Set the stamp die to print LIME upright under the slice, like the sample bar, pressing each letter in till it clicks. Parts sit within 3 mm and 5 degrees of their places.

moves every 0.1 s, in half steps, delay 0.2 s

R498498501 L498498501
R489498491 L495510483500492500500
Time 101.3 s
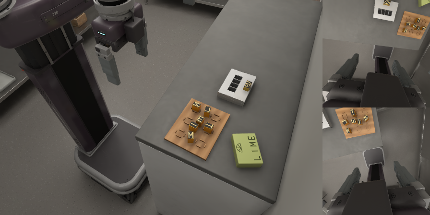C552 R476587344500600500448500415094e448467350 L519576400499600500447500415094e486461421

R476498474 L494528456500480500484
R462500455 L492544429500466500500
R452500441 L489552412499452498485
R445500432 L488558406498440499500
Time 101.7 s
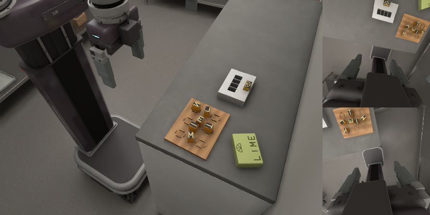C552 R472587340500600500448500415094e446466347 L518581392499600501459500409078e489465414

R440498430 L488560406498432499484
R438498430 L490558407498428499500
R438498430 L490558407498424499485
R440498430 L489558405496422499500
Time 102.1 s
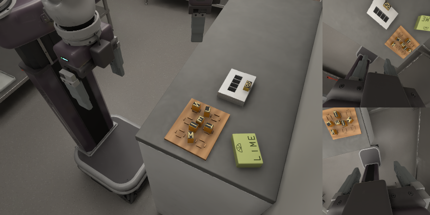C552 R461587325500600501448501415094e439465338 L516594372500600501504501400047e492476398

R443498433 L489560405496422499495
R450498442 L490560407498428501500
R457498450 L490560407498432501500
R472498467 L492566413498440499500
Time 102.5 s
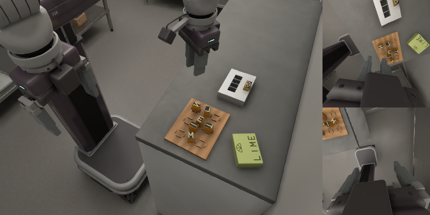C552 R449587312500600501448501415094e432465330 L514606353500600501555501417027e493491384

R486498487 L493574423496448499500
L495572445496464499500
L498560470
R501498504 L499538488498496499500
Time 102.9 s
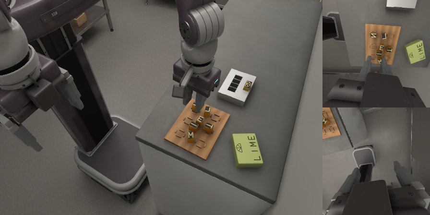C552 R446587307500600501448501415094e430465327 L513621337500600501581501442027e492509374

L499516496
L500502500
hold
hold
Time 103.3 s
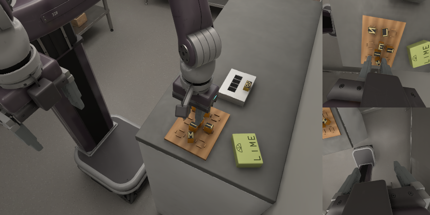C552 R446587307500600500448500415094e430465327 L513627335500600501582500443027e492514373

hold
hold
R499496504 L499496504
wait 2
R499498504
hold
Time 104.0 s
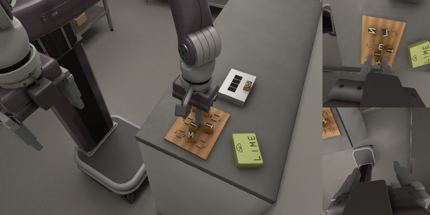C552 R446587307500600500448500415094e430465327 L513626335500600500582500443027e492514373

L501502504500498500503
L504516505
L505530505498498501500
L504534505
L503530503
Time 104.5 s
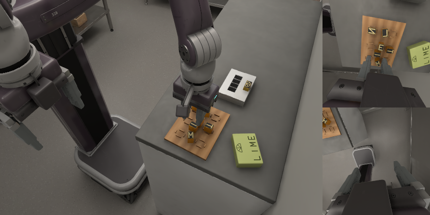C552 R446587307500600500448500415094e430465328 L513629335500600501583500444030e493517373

L501532504
L499530502
L499518502
L499506502
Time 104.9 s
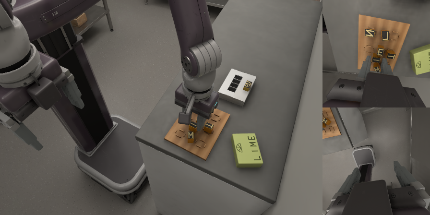C552 R446587307500600500448500415094e430465328 L514636336500600500583500444030e493523372

hold
L499498504500500500470
hold
hold
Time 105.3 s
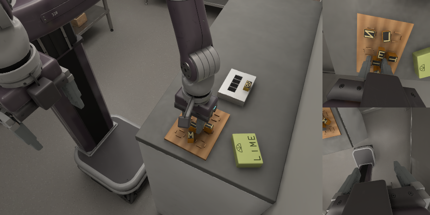C552 R446587307500600500448500415094e430465328 L514638336500600500583500444028e493524372

hold
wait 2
L499468502
L502440506
L519432522
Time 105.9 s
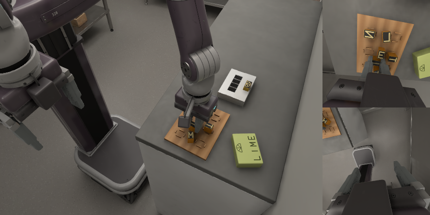C552 R446587307500600500448500415094e430465328 L514638336500600500583500444021e493522372

L539446543500498500500
L557468563
L565488573502496499500
L568498576
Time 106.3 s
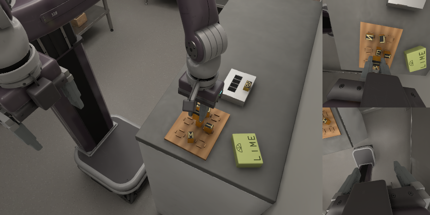C552 R446587307500600501448500415094e430465328 L519625341500600499584499445021e498511378

L569498574499498498500
L568498576499498498500
L566498577501496498500
R499498502 L565498575
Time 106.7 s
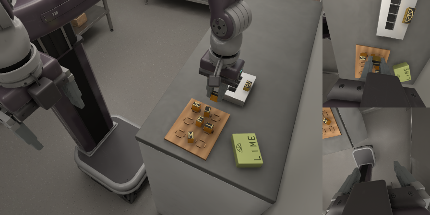C552 R446587307500600500448500415094e430465327 L534625356500600499585499447021e508510387

L564502569500498500500
L548510553
L531514537
L516508518501500498500
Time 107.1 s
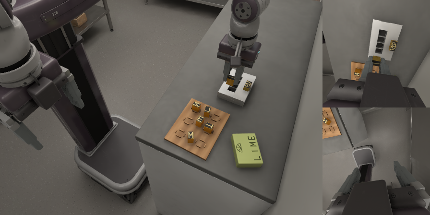C552 R446587307500600500448500415094e430465327 L547626370500600499586500448021e516511396

hold
hold
L496498501
hold
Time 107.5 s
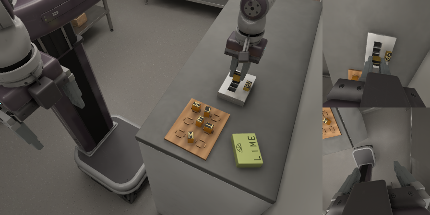C552 R446587307500600500448500415094e430465328 L550627374501600500586499448021e517513397

hold
hold
L498498501
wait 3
L496502501
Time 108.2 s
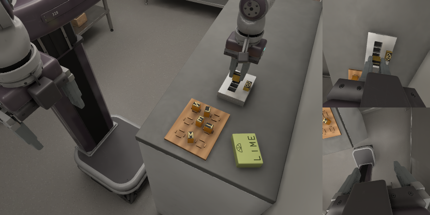C552 R446587307500600500448500415094e430465327 L550628373501600500586499448021e517513397

L496506499
L496508499
L496508499
L496508499
L498508499
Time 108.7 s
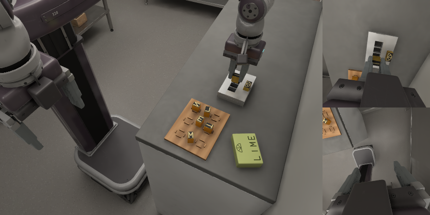C552 R446587307500600500448500415094e430465327 L549629373501600500586499448021e517514396

L498510501
L499510502
L499510502
L499508502
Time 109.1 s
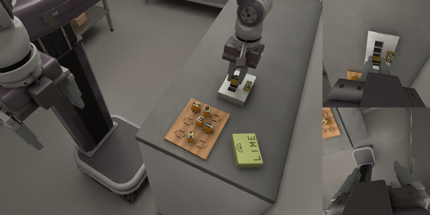C552 R446587307500600500448500415094e430465327 L549632373501600500586499448021e517516396

L498508501500500500500
L498510501
L499512502
L497514503
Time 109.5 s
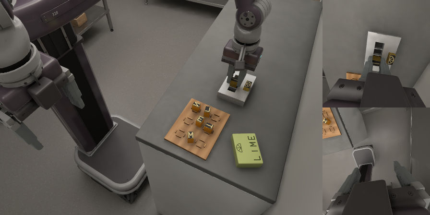C552 R446587307500600500448500415094e430465327 L549634373501600500586499448021e517518396

L497512503
L497510503
L497514503
L497518503
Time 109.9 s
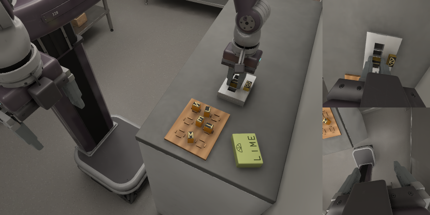C552 R446587307500600500448500415094e430465327 L549636373501600500586499448021e518520395

L497522503
L497528503
L501500502
L498498501
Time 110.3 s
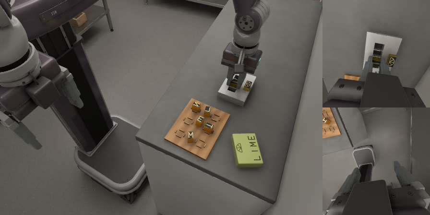C552 R445587308500600500448500415094e430465327 L549636373501600500586499448021e518521395

hold
hold
hold
hold
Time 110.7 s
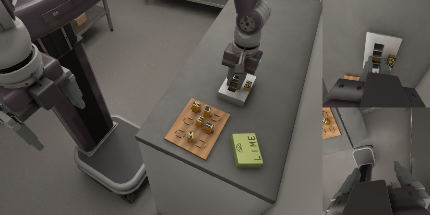C552 R446587307499600500448500415094e430465328 L549636373500600500586500448021e518521395

L496494501
L494490502
hold
hold
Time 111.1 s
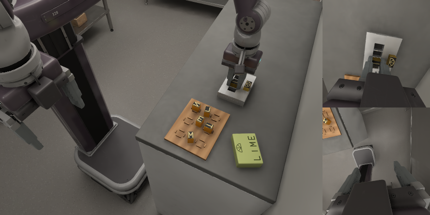C552 R446587307499600500448500415094e430465328 L549636373500600500586500448021e518520395

hold
L497496503500500500510
L499500502
hold
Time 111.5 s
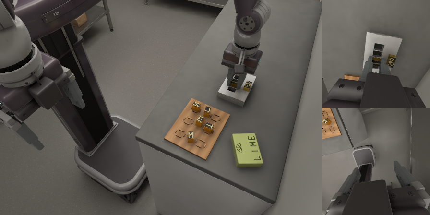C552 R446587307499600500448500415094e430465328 L549636373500600500586500448022e518520395

L500496500
L500476500
L495456497500502500500
L474450474500516500500
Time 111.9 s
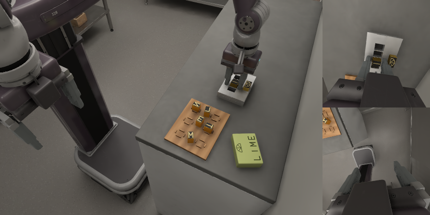C552 R446587307500600500448500415094e430465327 L549636373500600500586500448031e517519396

L450460448500532500500
L433478428501548502500
L427492419501560502500
L426498415500568500500
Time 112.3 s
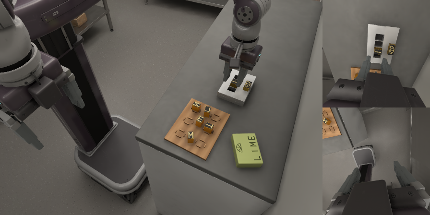C552 R446587308499600500448500415094e430465328 L543627366501600500577499436031e511512390

L428500415500570500503
L426500417500570500500
L424498418499566502500
L427500419499558502500
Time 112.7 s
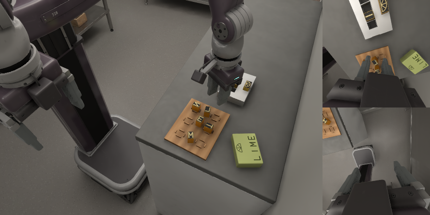C552 R446587307499600500448500415094e430465327 L528627348501600501538500408034e500514379

L430506424498548501500
L446516441498532501500
L464524462498516501500
L485518484
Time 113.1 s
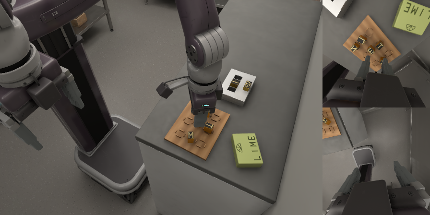C552 R446587307500600500448500415094e430465328 L513628331500600500500500400034e491519371

hold
R499498504
hold
L499500502
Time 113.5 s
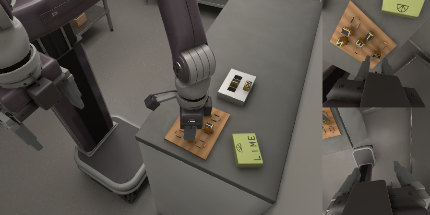C552 R446587307500600500448500415094e430465328 L510631328500600500496500400034e489522370

L501514502
L502526501500498500500
L502532501
L501528502
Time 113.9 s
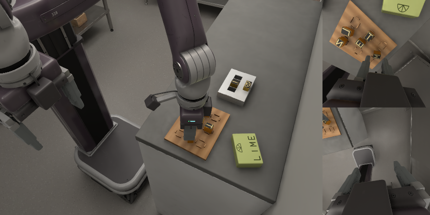C552 R446587307500600500448500415094e430465327 L510633328500600500496500400034e490525370

L499516504
hold
hold
L499498502500500500466
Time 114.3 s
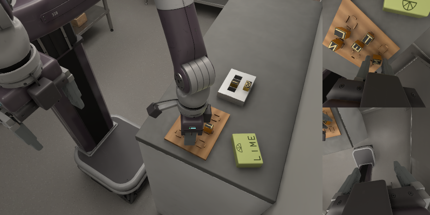C552 R446587307500600500448500415094e430465327 L510638328500600500497500400034e490529370

hold
hold
hold
hold
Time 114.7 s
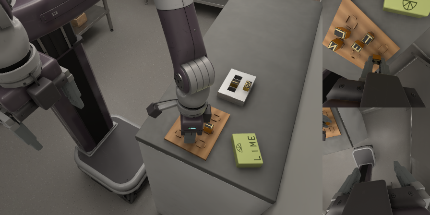C552 R446587307500600500448500415094e430465327 L510638328500600500497500400021e490529370

hold
L501468502
L504440505500504500500
L520436527500526500500
L541452555500552500500
L555472568500572500500
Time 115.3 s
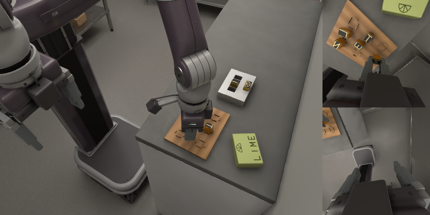C552 R446587307500600501448500415094e430465327 L511630328500600500494500400021e491520371

L558488573502582499500
L555498569501586498500
L550498565499586498500
L547498562499588498500
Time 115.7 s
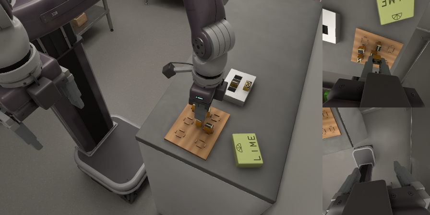C552 R446587307500600500448500415094e430465327 L522626342499600500445499417021e499513378

L547498562501586498500
L547498562501586498500
L549498563502586499500
L552498564502586499500
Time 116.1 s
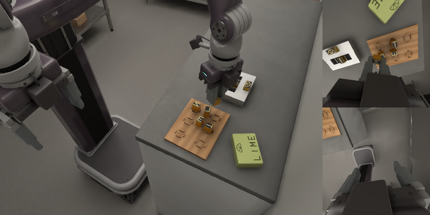C552 R446587307500600500448500415094e430465327 L532626354500600499406499465021e506511386

L555498568501586498500
L557500575501582498500
L557502575502570499500
L547508562500546500500
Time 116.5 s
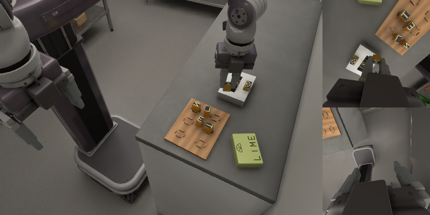C552 R446587307500600500448500415094e430465327 L543626367499600500403499526021e514511394

L534512544499522498500
L517510522
L504502507
L498498501
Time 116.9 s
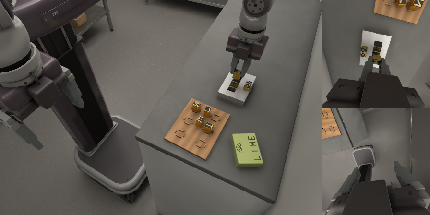C552 R446587308500600500448500415094e430465327 L552628378499600500414500552021e519514400

hold
hold
hold
L498500501
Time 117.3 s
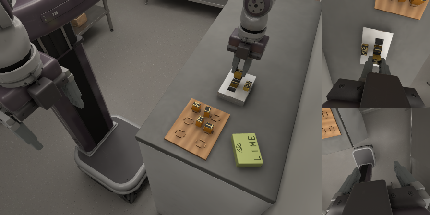C552 R446587307500600500448500415094e430465327 L553629379500600500414500552021e519514400

L498504499
L497506497
L498508499
L498510501
L499510502
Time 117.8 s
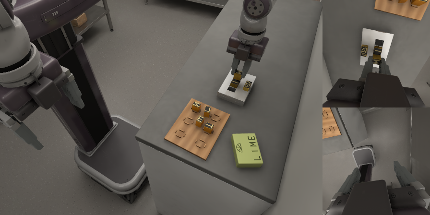C552 R446587307500600500448500415094e430465327 L552630378500600500414500552021e519515400

L498510501
L498510501
L498510501
L499508502
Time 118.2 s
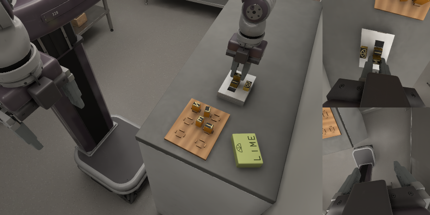C552 R446587308500600500448500415094e430465327 L552633378500600500414500552021e519518399

L499508502
L499510502
L498510501
L498510501
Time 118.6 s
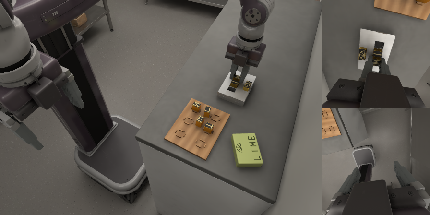C552 R446587307500600500448500415094e430465327 L552635378500600500414500552021e520520399

L498510501
L499516502
L499520502
L499524502
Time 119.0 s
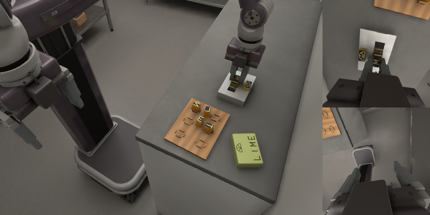C552 R445587308500600500448500415094e430465327 L552636378500600500414500552021e520521399

L502500501
L500500500
hold
hold
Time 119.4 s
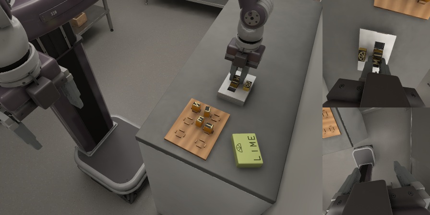C552 R446587307500600500448500415094e430465327 L552636378500600500414500552021e520521399

hold
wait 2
L498498501
L498496501
hold
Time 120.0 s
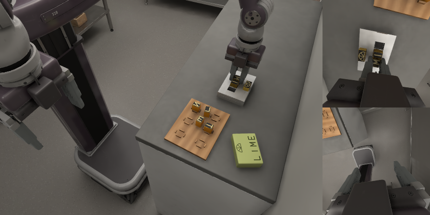C552 R446587308500600500448500415094e430465327 L552636378500600500414500552021e520521399

hold
hold
L498494501
hold
L498498501
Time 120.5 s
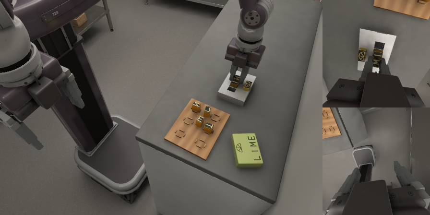C552 R446587308499600500448500415094e430465328 L552636378500600500414500552021e520521399

hold
hold
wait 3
L498500501500500500510
hold
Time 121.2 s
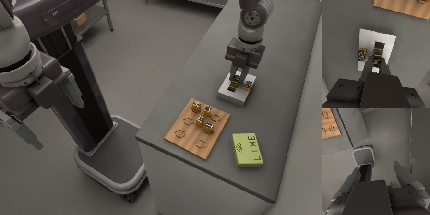C552 R446587308500600500448500415094e430465327 L552636378500600500414500552021e520521399

hold
L501494502
L499474502
L495454497500496500500
